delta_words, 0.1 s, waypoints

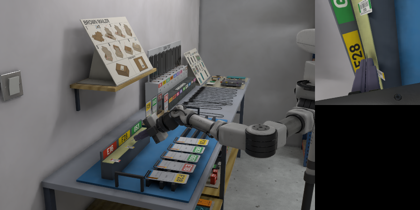R -89 521 1283, -80 53 28, 50 85 -18, 0. Camera 632, 0 28 96, 100 1 0

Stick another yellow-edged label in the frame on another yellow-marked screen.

R right 25 up 14 near 1 tipnear 2 ccw 4 tipright 8 open 1
